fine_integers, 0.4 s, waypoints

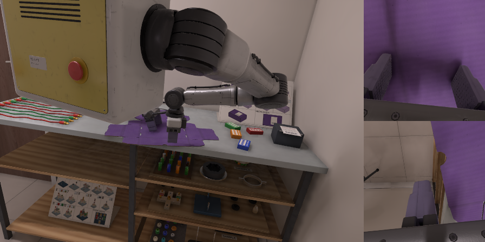R 340 -67 46, 1 0 -100, 90 45 1, 0. L 486 99 21, 9 -33 -94, -97 -25 0, 85. Base. Camera -369 -392 415, 87 36 -34, 41 -90 10
34030,-6667,4649,16512,26645,30,0,48610,9864,2066,22870,-17819,4099,8536,0,0,0

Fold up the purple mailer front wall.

33758,-6708,4583,16521,26659,8,35,47643,9784,969,22458,-18265,3871,8600,-7,21,2
